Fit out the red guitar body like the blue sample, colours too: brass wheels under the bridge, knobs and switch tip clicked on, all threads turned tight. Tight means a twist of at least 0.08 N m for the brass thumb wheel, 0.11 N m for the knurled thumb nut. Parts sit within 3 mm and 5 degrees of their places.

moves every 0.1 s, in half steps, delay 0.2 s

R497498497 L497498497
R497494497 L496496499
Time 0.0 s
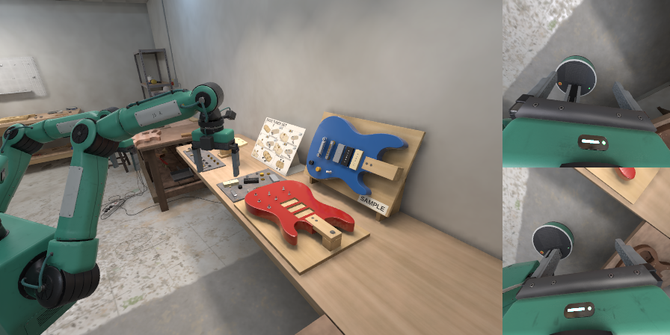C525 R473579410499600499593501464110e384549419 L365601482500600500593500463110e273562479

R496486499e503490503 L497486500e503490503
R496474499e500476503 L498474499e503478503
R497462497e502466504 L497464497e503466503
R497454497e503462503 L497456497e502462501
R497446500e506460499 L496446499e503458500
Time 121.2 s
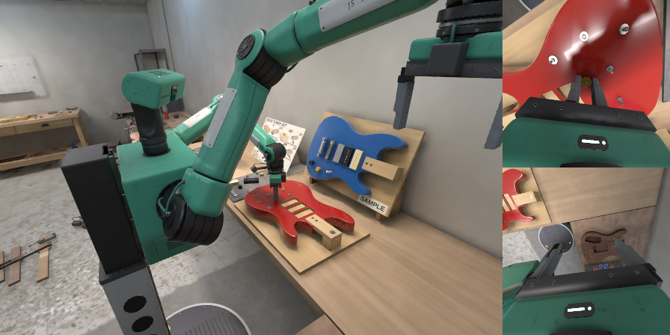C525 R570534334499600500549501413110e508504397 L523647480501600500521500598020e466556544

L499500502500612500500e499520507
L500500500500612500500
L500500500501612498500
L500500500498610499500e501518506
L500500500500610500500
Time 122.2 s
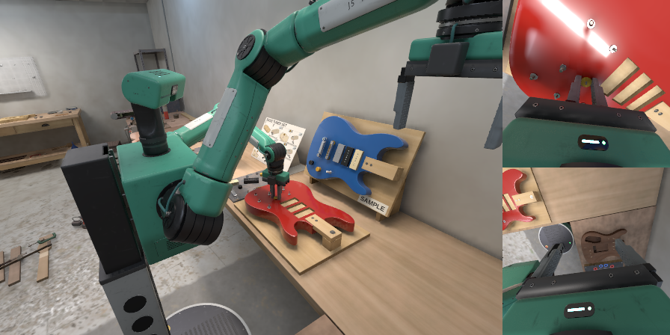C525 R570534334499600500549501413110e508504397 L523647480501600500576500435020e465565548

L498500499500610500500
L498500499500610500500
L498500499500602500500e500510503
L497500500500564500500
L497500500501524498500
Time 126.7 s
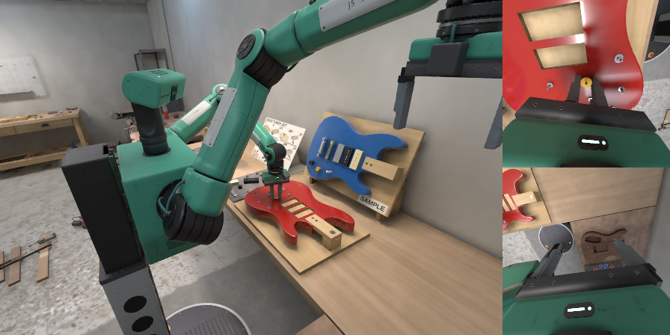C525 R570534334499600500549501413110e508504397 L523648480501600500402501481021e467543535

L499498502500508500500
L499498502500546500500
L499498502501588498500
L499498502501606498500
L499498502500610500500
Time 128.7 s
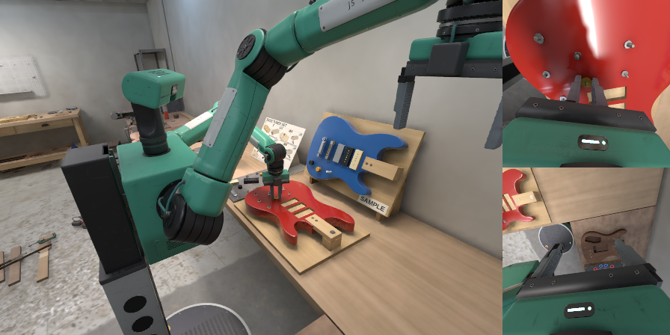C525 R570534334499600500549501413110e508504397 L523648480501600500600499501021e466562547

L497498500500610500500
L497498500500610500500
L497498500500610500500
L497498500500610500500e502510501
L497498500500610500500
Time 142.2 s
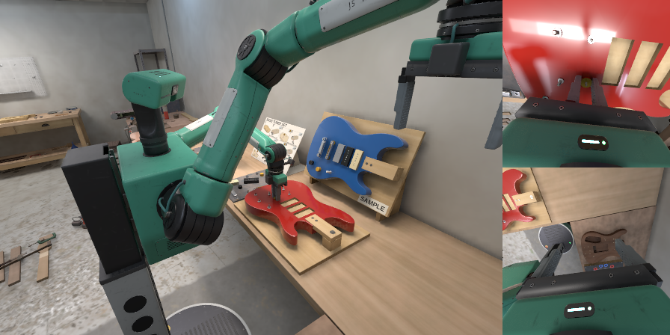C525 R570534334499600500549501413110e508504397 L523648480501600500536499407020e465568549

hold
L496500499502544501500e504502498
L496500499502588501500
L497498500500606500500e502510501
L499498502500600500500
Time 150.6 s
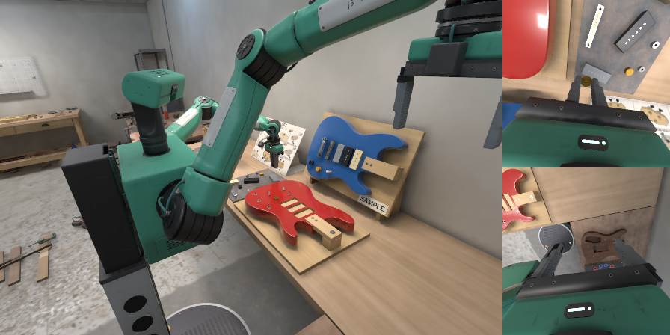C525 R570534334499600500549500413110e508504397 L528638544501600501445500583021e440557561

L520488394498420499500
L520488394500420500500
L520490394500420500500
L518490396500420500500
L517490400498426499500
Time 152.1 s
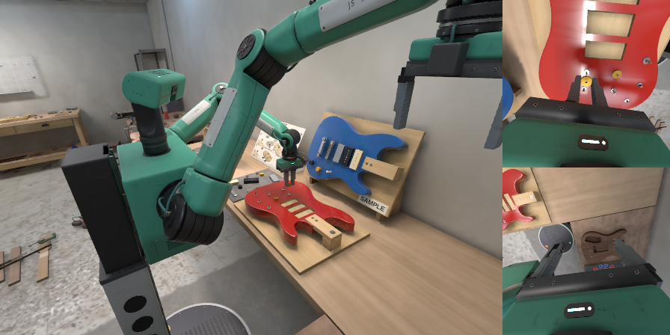C525 R570534334499600500549501413110e508504397 L539636489501600500407501462021e468541533

hold
L497500503
L496500505
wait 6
L496510499
L496522499
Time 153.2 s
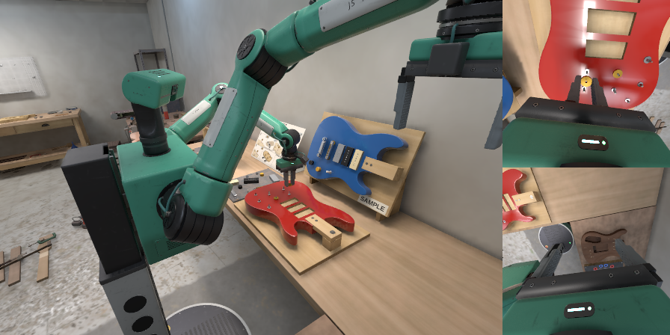C525 R570534334499600500549501413110e508504397 L539637489501600500407501462021e468541534

L496530499
L497530500
L497520500e511510496
L497512500e507504495
L497508500
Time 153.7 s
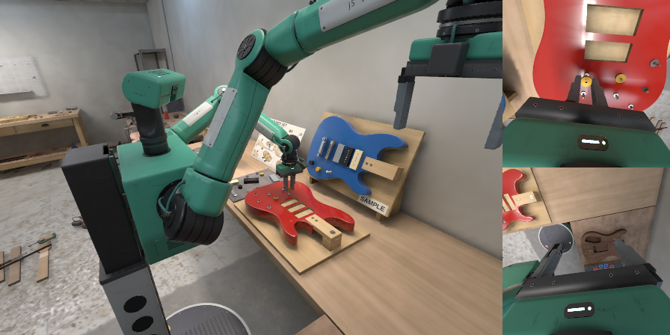C525 R570534334499600500549501413110e508504397 L539643489501600500407501462021e469544534

L497506500
L497504500
hold
hold
hold
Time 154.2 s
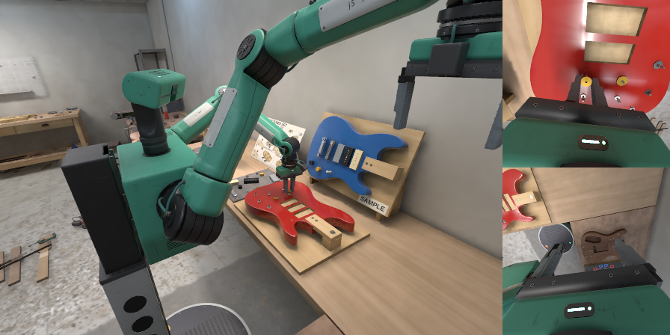C525 R570534334499600500549501413110e508504397 L539645489501600500407501462021e470545533

L497504500
L497508500
L497510500
L497508500500508500500
L499504502500546500500
L499500502500586500500
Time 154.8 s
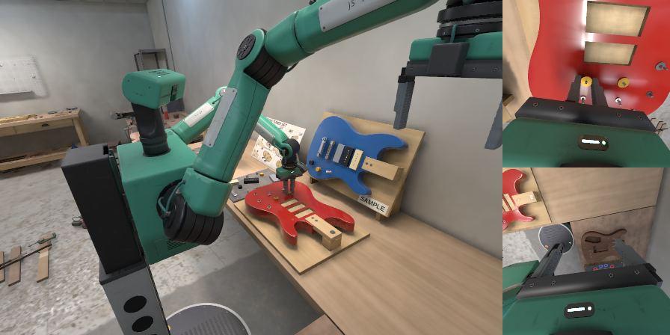C525 R570534334499600500549501413110e508504397 L539647489501600500407501463021e471546533

L499500502500606500500
L499500502500610500500
L499500502500612500500
L500500500500612500500
L500500500500610500500e501526511
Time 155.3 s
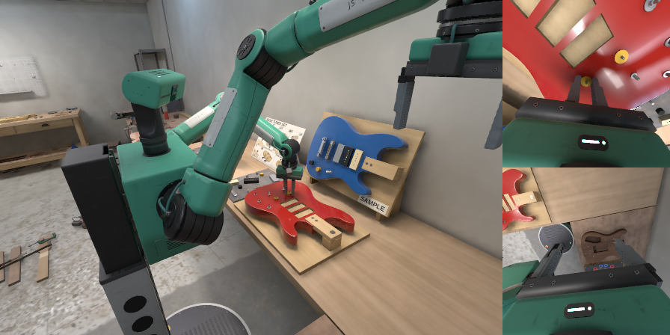C525 R570534334499600500549501413110e508504397 L539647489501600500410501543021e470552538

L500500500500610500500
L500500500500610500500
L500500500500612500500
L500500500500612500500e501522508
L500500500500610500500
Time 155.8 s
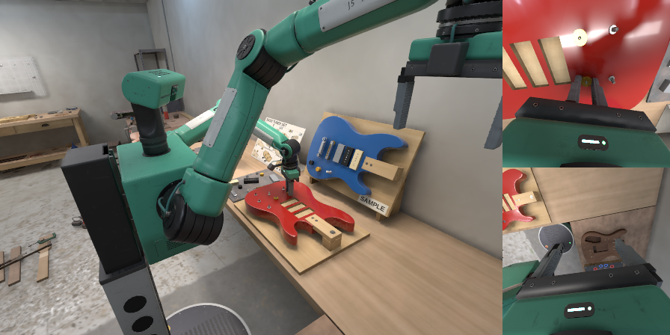C525 R570534334499600500549501413110e508504397 L539647489501600500491500600021e470559541

L498500499500610500500
L498500499498610499500
L498500499498610499500e499520507
L498500499500610500500
L498500499500612500500
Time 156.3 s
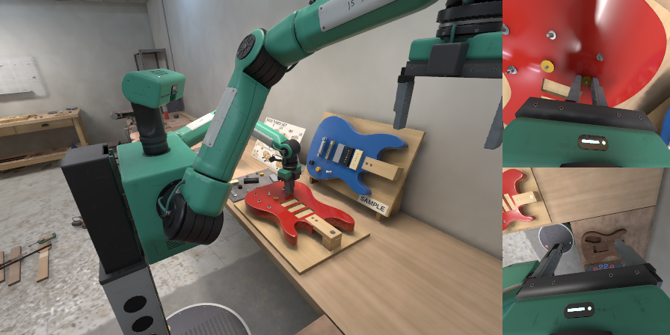C525 R570534334499600500549501413110e508504397 L539647489501600500581499559021e469564544

L497500500498612499500e498516506
L497500500498610499500
L497500500500610500500
L497500500500610500500
L497500500500610500500
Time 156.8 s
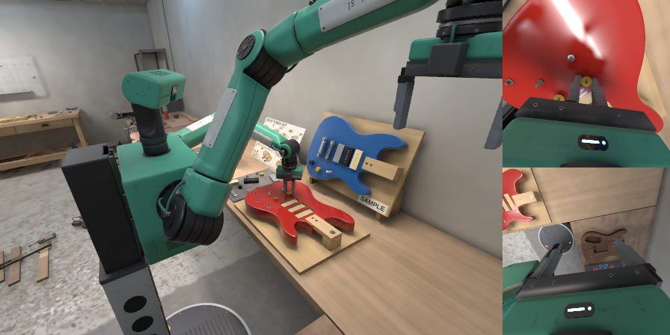C525 R570534334499600500549501413110e508504397 L539647489501600500592499460020e469568545

L497500500500610500500e502510501
L497500500500610500500
L497500500500610500500
L499500502500602500500
L497500500500564500500
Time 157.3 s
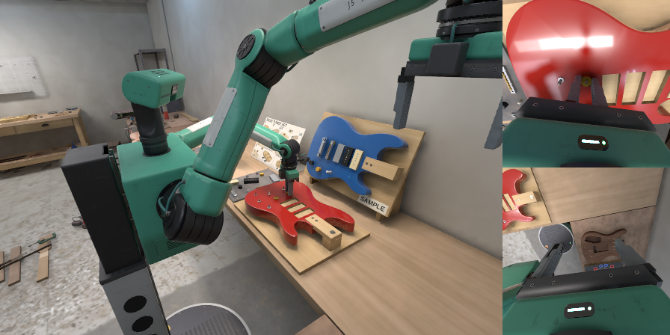C525 R570534334499600500549501413110e508504397 L539647489501600500513500401020e468571547

L497500500500524500500
hold
hold
L497500500500498500510
L497500500500498500509
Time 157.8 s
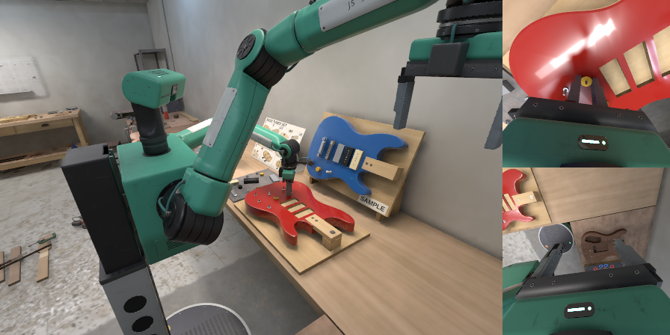C525 R570534334499600500549501413110e508504397 L539647489501600500474500403020e468574547

hold
hold
L498496499500494500500
L500498500500454500500e504492495
L500500500500412500500
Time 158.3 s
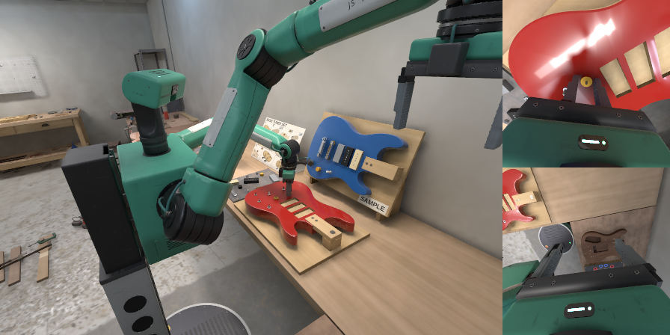C525 R570534334499600500549501413110e508504397 L539648489501600500475500403029e468574547

L500500500500394500500
L498500499500392500500
L497498500500390500500e501486496
L497498500501390498500
L497496500501390498500
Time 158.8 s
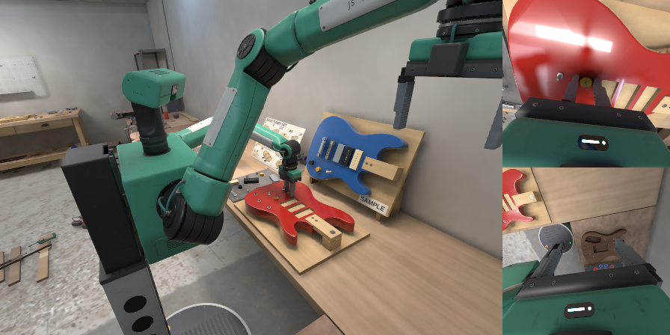C525 R570534334499600500549501413110e508504397 L539648489500600500555500417029e469572546

L497498500498390499500
L497498500498390499500e502486494
L497498500500390500500
L498498499500390500500
L498498499500390500500
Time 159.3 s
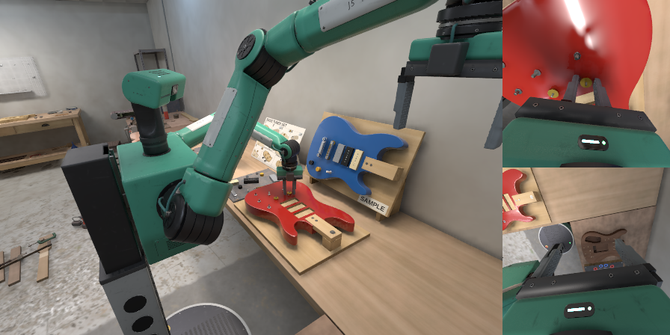C525 R570534334499600500549501413110e508504397 L539648489501600500600499505029e469568545

L497498500500390500500e505484491
L497498500500390500500
L497498500500390500500
L497498500500390500500
L497498500501390498500e505480488
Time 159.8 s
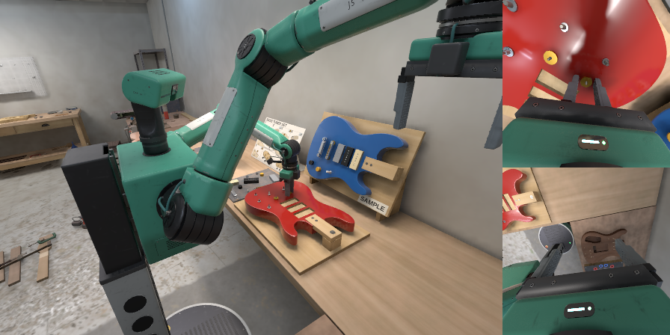C525 R570534334499600500549501413110e508504397 L539648489500600500547500588029e469563543

L497498500500390500500
L498498499500390500500
L498498499500390500500e504478485
L497498500500390500500
L497498500500390500500
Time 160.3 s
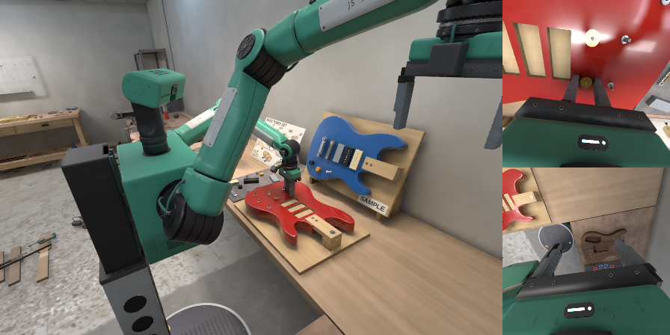C525 R570534334499600500549501413110e508504397 L539648489501600500449500586029e470558541

L497500500500390500500
L498498499500390500500
L497498500500390500500e506472477
L497496500500398500500
L497498500500436500500
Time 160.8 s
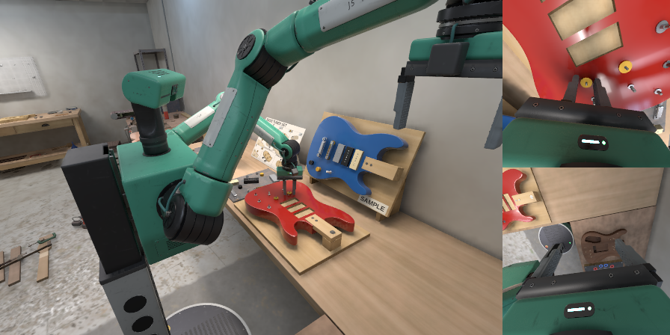C525 R570534334499600500549501413110e508504397 L539648489501600500400501500029e471552537

hold
hold
L497498500
L497498500500500500471
hold
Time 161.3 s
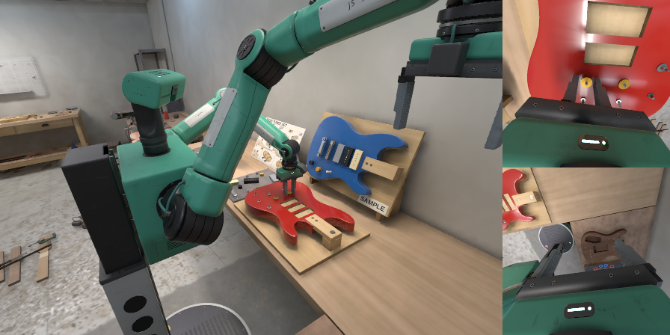C525 R570534334499600500549501413110e508504397 L539648489501600500408501462029e471547534

hold
hold
L498498499500508500500
L498498499500546500500
L498498499500588500500
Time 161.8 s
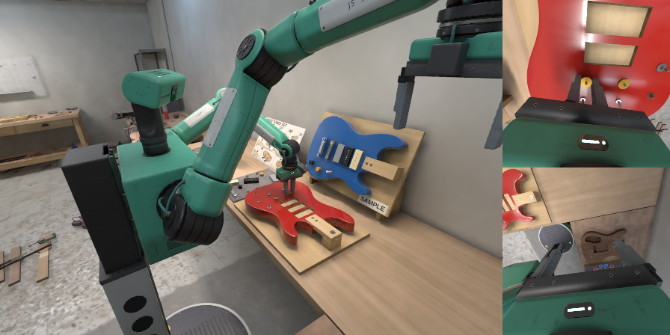C525 R570534334499600500549501413110e508504397 L539648489501600500407501462021e471547534

L498498499500606500500
L498496499500610500500
L498496499500610500500
L498496499500610500500e500524513
L498496499500610500500
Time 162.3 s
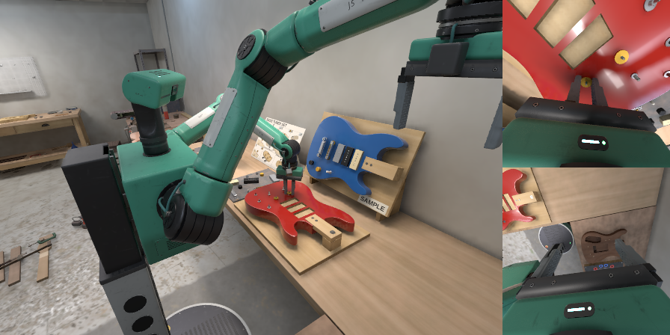C525 R570534334499600500549501413110e508504397 L539648489500600500410500544021e470553538

L498496499500610500500
L498496499500610500500
L498496499500610500500e500524510
L498496499500610500500
L497496500500610500500
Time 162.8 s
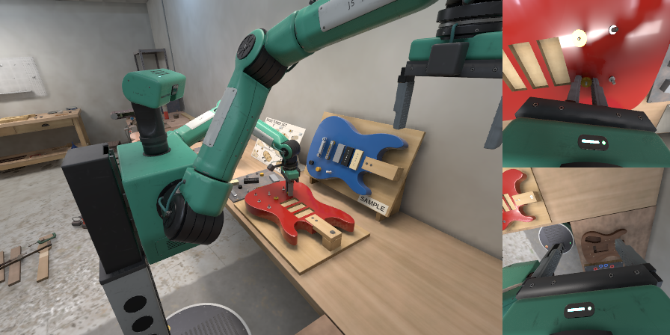C525 R570534334499600500549501413110e508504397 L539648489501600500492500600021e470560542

L497496500500610500500e501518506
L497496500500610500500
L498496499500610500500
L498496499500610500500e503518503
L498496499500610500500
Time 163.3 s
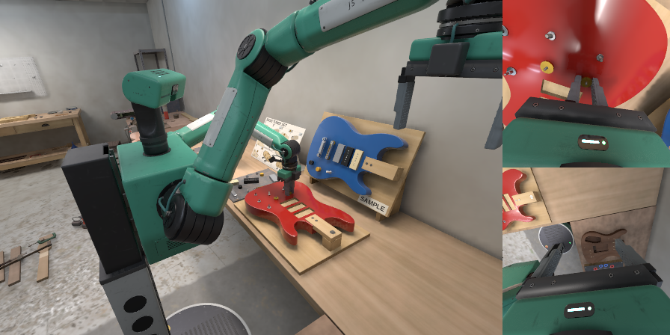C525 R570534334499600500549501413110e508504397 L539648489501600501581499558021e469565544

L497496500500610500500
L497496500500610500500e500514503
L499496502500610500500
L500496500500610500500
L500496500500610500500e502512501
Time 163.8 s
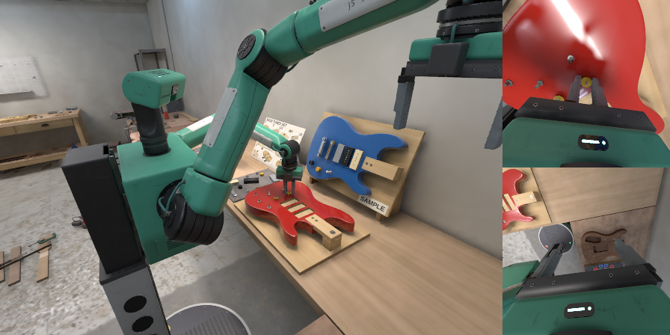C525 R570534334499600500549501413110e508504397 L539648489501600501592499460021e469569546

L500496500500610500500
L500496500500608500500
L500496500500610500500
L500496500500602500500e504508498
L500496500500564500500
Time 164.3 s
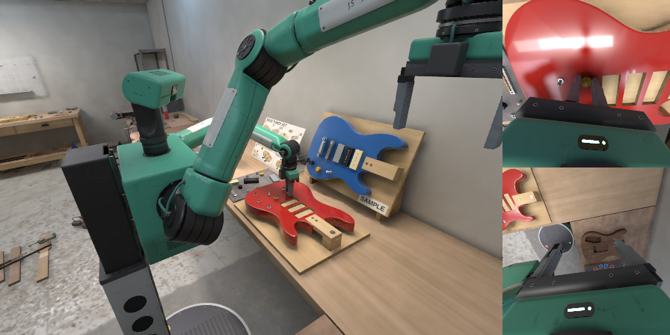C525 R570534334499600500549501413110e508504397 L539648489501600500513500401021e469573547

L500496500500524500500
hold
hold
L500496500501498498510
L500496500501498498509
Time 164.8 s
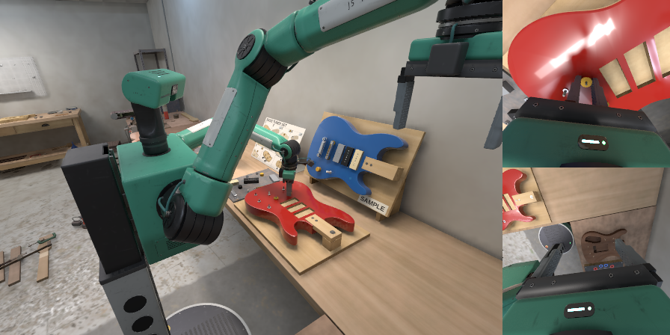C525 R570534334499600500549501413110e508504397 L539648489500600500474500403021e469574547

hold
hold
L496498499500492500500
L496498499500454500500
L497500500500414500500
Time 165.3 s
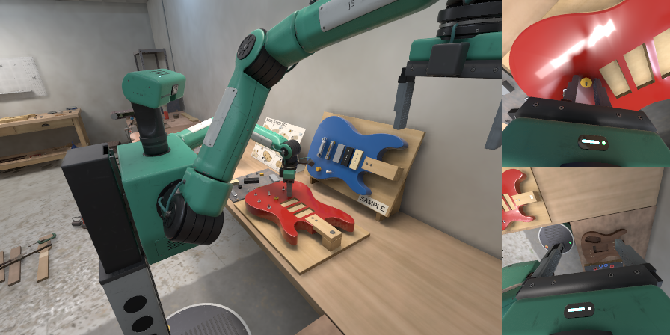C525 R570534334499600500549501413110e508504397 L539648489501600500475501403030e469573547

L497500500500394500500e504494495
L497498500500390500500
L497498500500390500500e501486496
L497498500500390500500
L498498499501390498500
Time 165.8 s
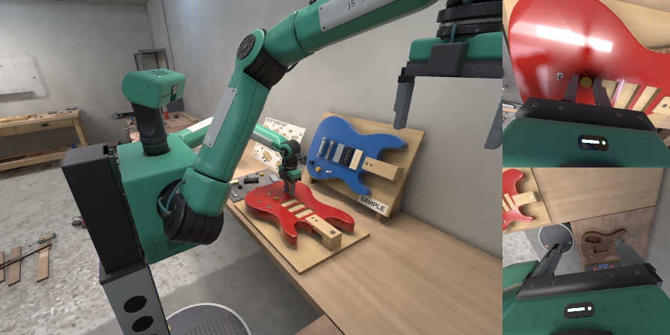C525 R570534334499600500549501413110e508504397 L539648489500600500556500417030e469572546

L497498500501390498500
L497498500498390499500e500486497
L497498500498390499500
L498498499500390500500
L498498499500390500500
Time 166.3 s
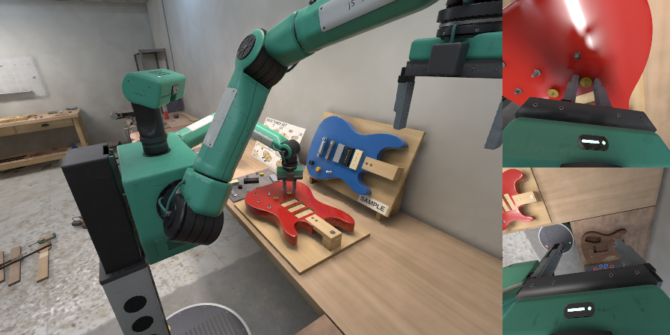C525 R570534334499600500549501413110e508504397 L539648489501600500600499505030e469568545

L497498500500390500500e505484491
L497498500501390498500
L497498500501390498500
L497498500500390500500
L497498500500390500500e505482488
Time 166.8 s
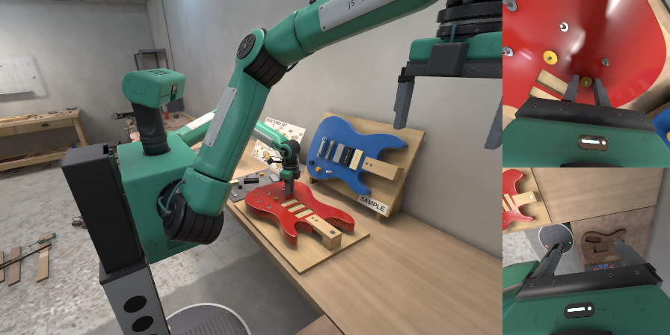C525 R570534334499600500549501413110e508504397 L539648489501600500547499588030e469563544

L497498500500390500500
L498498499500390500500
L498498499500392500500
L497498500500390500500e506478484
L497498503500390500500
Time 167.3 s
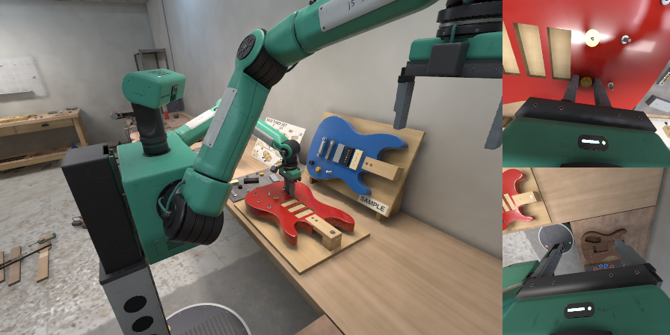C525 R570534334499600500549501413110e508504397 L539648489500600500448500586030e470558541

L497498500501390498500
L498498499500390500500
L498498499500390500500
L497498500500398500500
L497498500500436500500e506482484
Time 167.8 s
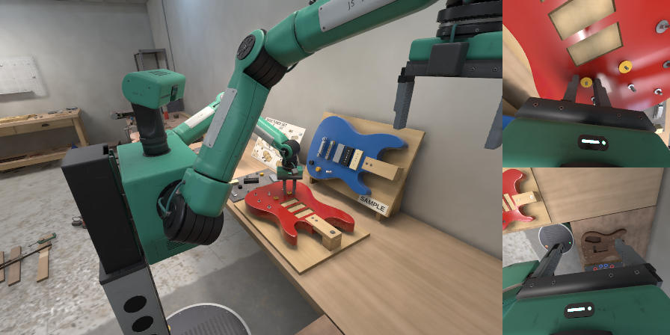C525 R570534334499600500549501413110e508504397 L539648489501600500400501500030e471552537

hold
hold
hold
L497498500500500500470
hold
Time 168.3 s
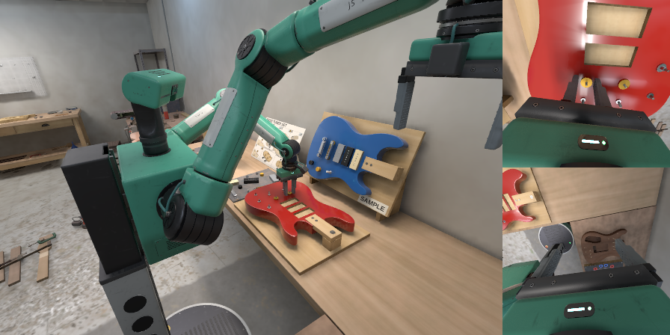C525 R570534334499600500549501413110e508504397 L539648489501600500407501462030e471548534

hold
hold
L497498500500508500500
L497498500500546500500
L497498500500586500500
L497498500500606500500
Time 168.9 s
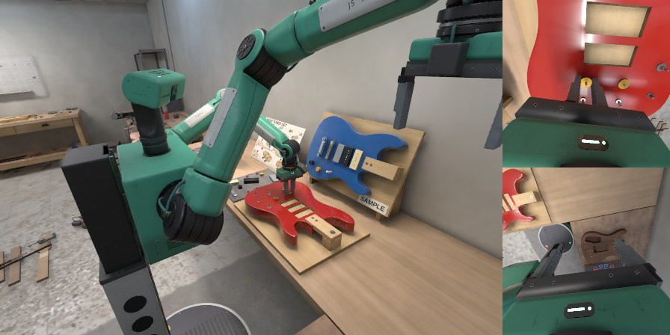C525 R570534334499600500549501413110e508504397 L539648489500600500407500464021e471548534

L497498500500610500500
L497498500500610500500
L499498502500610500500e499526514
L499498502500610500500
L499498502500610500500
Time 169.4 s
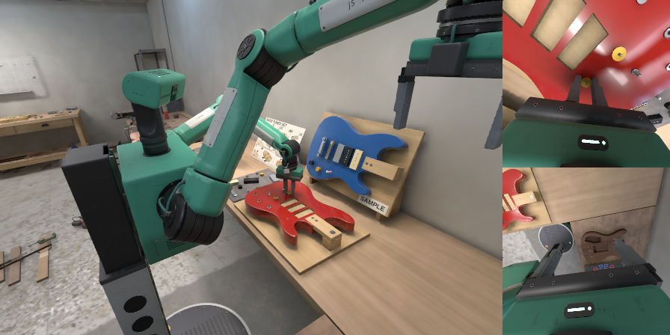C525 R570534334499600500549501413110e508504397 L539648489500600500415500553021e470555539

L499498502500610500500
L499498502500610500500e498518509
L500498500500610500500
L498498499500610500500
L498498499500610500500
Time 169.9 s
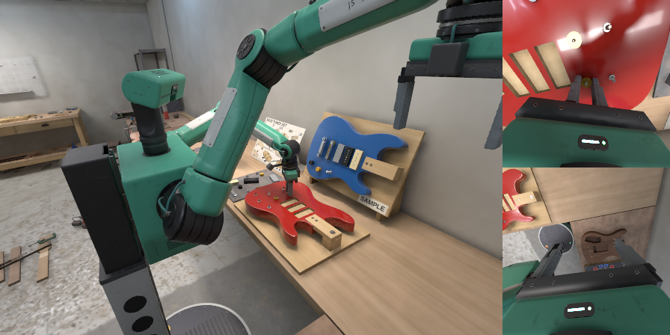C525 R570534334499600500549501413110e508504397 L539648489500600501502499600021e470561543

L498498499500610500500e501518506
L498498499500610500500
L498498499500610500500
L498498499499610502500e499514504
L498498499499610502500
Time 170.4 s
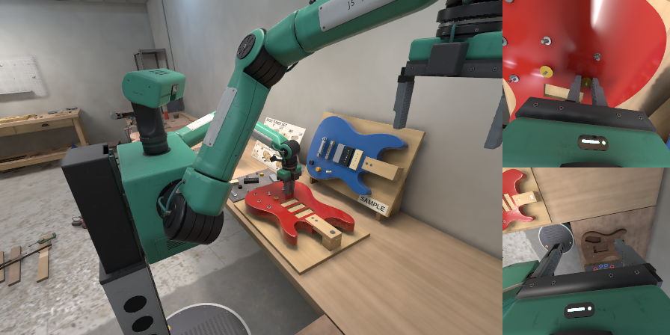C525 R570534334499600500549501413110e508504397 L539648489501600501587499550021e469566545

L498498499500610500500
L498498499500610500500
L498498499499610502500e500514503
L497496500499610502500
L497496500500610500500
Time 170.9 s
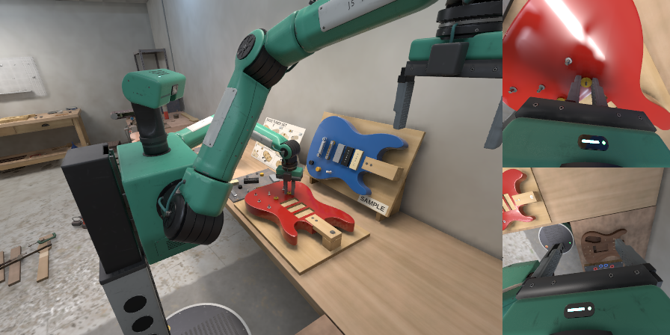C525 R570534334499600500549501413110e508504397 L539648489501600501587500451021e469570546

L497496500500610500500
L497496500500610500500e504508498
L497496500500602500500
L497496500500564500500
L497496500500524500500
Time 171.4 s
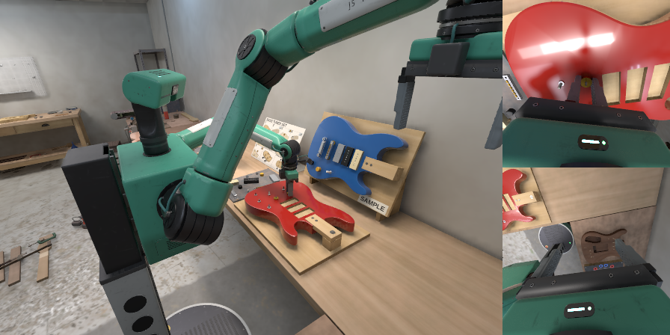C525 R570534334499600500549501413110e508504397 L539648489501600500503500400021e469573547

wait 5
L497494500
hold
hold
L497494500500500500510
L497494500500500500509
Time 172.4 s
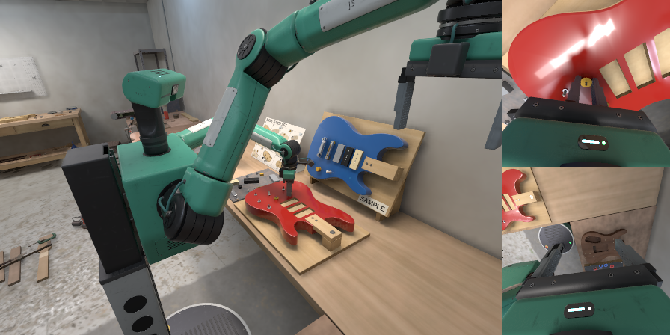C525 R570534334499600500549501413110e508504397 L539648489501600500474500403021e468574547

hold
hold
L497500500500474500500
L497500500500432500500
L497500500500402500500e505492494
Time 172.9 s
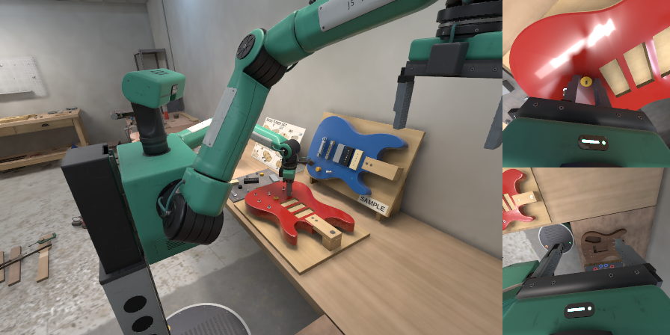C525 R570534334499600500549501413110e508504397 L539647489501600500476500403030e468574547

L497498497500392500500
L497498497501390498500
L497498500501390498500e502486494
L499498502500390500500
L497498500500390500500
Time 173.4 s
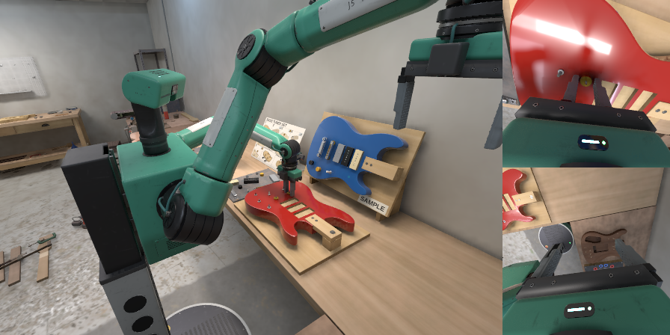C525 R570534334499600500549501413110e508504397 L539648489501600501563500423030e469572546

L497498500500390500500
L497498500498390499500e501486496
L498498499500390497500
L497498500500390500500
L498498499500390500500
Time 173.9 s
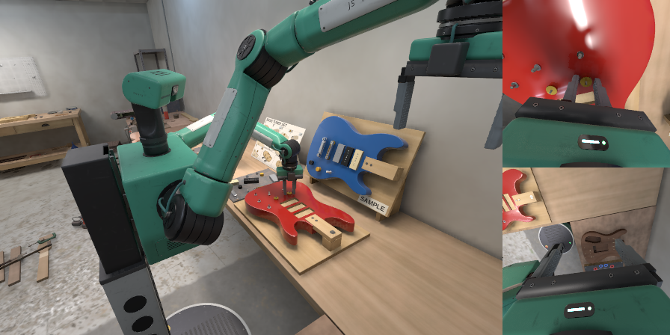C525 R570534334499600500549501413110e508504397 L539648489501600500599499515030e469568545

L497498500500390500500
L497498500500390500500e505484491
L497498500500390500500
L497498500501390498500
L497498500501390498500e505480488
